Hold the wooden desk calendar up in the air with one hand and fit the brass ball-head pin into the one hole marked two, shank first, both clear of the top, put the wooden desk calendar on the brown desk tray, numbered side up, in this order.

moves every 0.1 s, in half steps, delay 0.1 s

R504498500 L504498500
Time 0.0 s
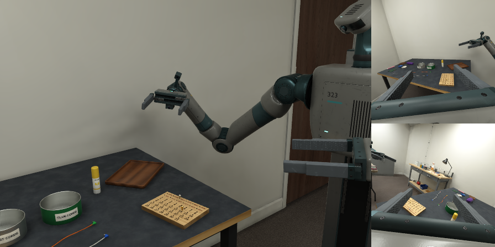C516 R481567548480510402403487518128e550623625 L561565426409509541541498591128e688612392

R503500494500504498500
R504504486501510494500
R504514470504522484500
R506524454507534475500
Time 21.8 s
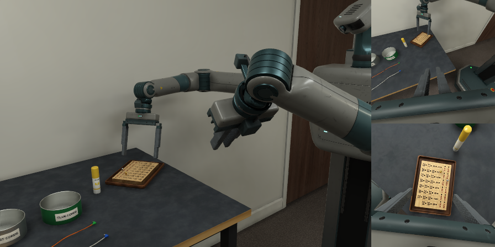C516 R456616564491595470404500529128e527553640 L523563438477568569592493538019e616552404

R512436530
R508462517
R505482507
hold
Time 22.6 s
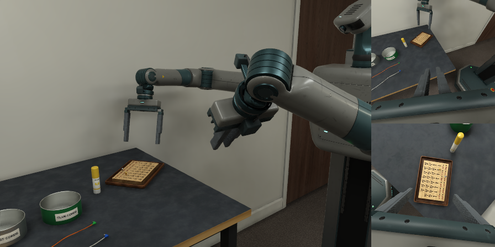C516 R458606569491595470404500529128e530551643 L523563438477569569592493538019e615552404

hold
hold
hold
hold
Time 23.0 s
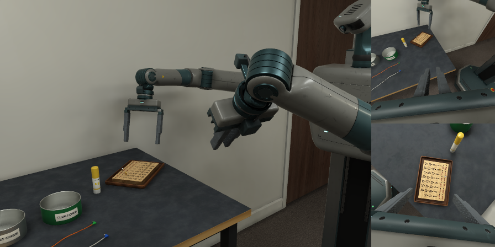C516 R458606569491595470404500529128e530551643 L523563438477569569592493538019e615552404

done
